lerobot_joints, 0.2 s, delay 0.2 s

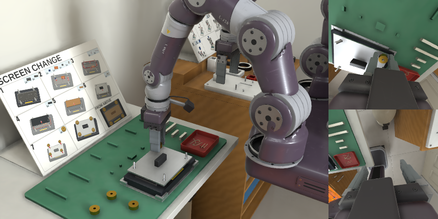R joints 0 -8 34 112 0 42 0, 345 -187 176, 0 0 -100, 0 -100 0, 94. L joints -7 20 32 103 0 25 21, 405 146 60, 0 0 -100, 23 -97 0, 31. Torso joints 692. Base. Camera -127 947 682, 47 -75 -47, -84 -54 1
{"right_j1.pos": -0.3, "right_j2.pos": -8.2, "right_j3.pos": 34.4, "right_j4.pos": 112.1, "right_j5.pos": -0.1, "right_j6.pos": 41.8, "right_j7.pos": 0.4, "right_grip.pos": 100, "left_j1.pos": -7.2, "left_j2.pos": 20.1, "left_j3.pos": 31.7, "left_j4.pos": 103.3, "left_j5.pos": -0.2, "left_j6.pos": 24.9, "left_j7.pos": 20.7, "left_grip.pos": 33, "t1.pos": 691.9, "forward.pos": 0.0, "left.pos": 0.0, "turn_left.pos": 0.0}

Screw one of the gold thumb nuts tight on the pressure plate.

{"right_j1.pos": -0.3, "right_j2.pos": -8.2, "right_j3.pos": 34.4, "right_j4.pos": 112.1, "right_j5.pos": -0.1, "right_j6.pos": 41.8, "right_j7.pos": 0.4, "right_grip.pos": 100, "left_j1.pos": -7.4, "left_j2.pos": 19.9, "left_j3.pos": 31.9, "left_j4.pos": 103.2, "left_j5.pos": -1.1, "left_j6.pos": 24.9, "left_j7.pos": 75.3, "left_grip.pos": 33, "t1.pos": 691.9, "forward.pos": 0.0, "left.pos": 0.0, "turn_left.pos": 0.0}
